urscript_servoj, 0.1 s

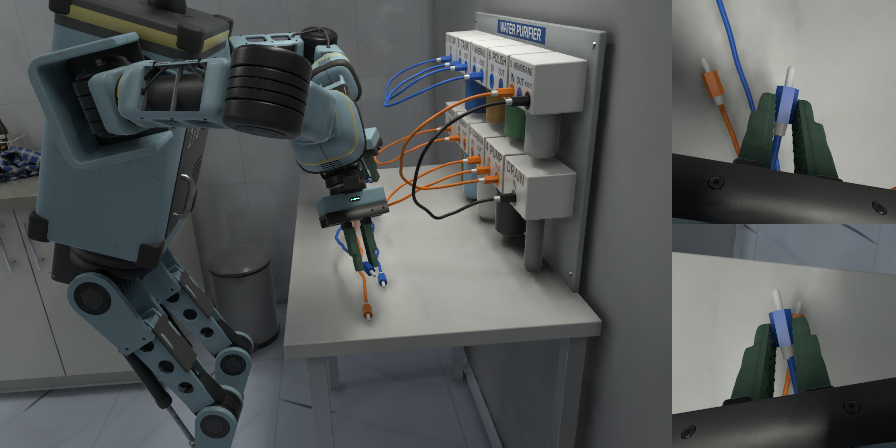R joints 120 43 -122 123 -113 89 -27, 419 -285 97, 17 -44 -88, -94 -35 0, 15. L joints 110 30 -108 117 -119 89 -25, 457 155 104, 33 25 -91, 87 -46 19, 15. Torso joints 455. Base. Camera 392 -1135 529, -2 92 -39, 100 -1 -7
servoj([2.0884, 0.7459, -2.1370, 2.1432, -1.9695, 1.5541, -0.4674]) # right
rq_move(220) # right
servoj([1.9241, 0.5287, -1.8836, 2.0456, -2.0716, 1.5546, -0.4354]) # left
rq_move(220) # left
set_torso([0.455])
set_base([0.000, 0.000, 0.0000])

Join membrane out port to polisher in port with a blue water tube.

servoj([2.2126, 0.7910, -2.1411, 2.2947, -1.9562, 1.5643, -0.5935]) # right
rq_move(255) # right
servoj([1.9914, 0.5827, -1.8376, 2.2270, -2.1014, 1.5124, -0.4951]) # left
rq_move(255) # left
